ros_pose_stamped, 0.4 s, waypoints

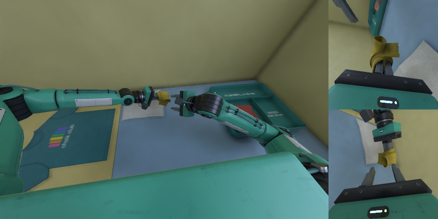R 492 -110 165, 67 45 -59, 69 -9 71, 50. L 593 -59 112, 26 -89 -38, -11 36 -93, 4. Base. Head -8 52. Camera 129 -11 586, 61 -8 -79, -14 -99 0
right_pose: {position: {x: 0.4921, y: -0.1100, z: 0.1654}, orientation: {x: 0.594, y: 0.666, z: 0.438, w: 0.110}}
right_gripper: {position: 0.0503}
left_pose: {position: {x: 0.5930, y: -0.0594, z: 0.1119}, orientation: {x: -0.120, y: 0.822, z: -0.551, w: 0.081}}
left_gripper: {position: 0.0038}
base: {forward: 0.0000, left: 0.0000, turn_left: 0.000}
head: {pan: -0.138, tilt: 0.907}

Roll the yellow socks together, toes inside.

right_pose: {position: {x: 0.4924, y: -0.1171, z: 0.1715}, orientation: {x: 0.601, y: 0.679, z: 0.414, w: 0.077}}
right_gripper: {position: 0.0562}
left_pose: {position: {x: 0.5931, y: -0.0594, z: 0.1120}, orientation: {x: -0.121, y: 0.822, z: -0.551, w: 0.080}}
left_gripper: {position: 0.0003}
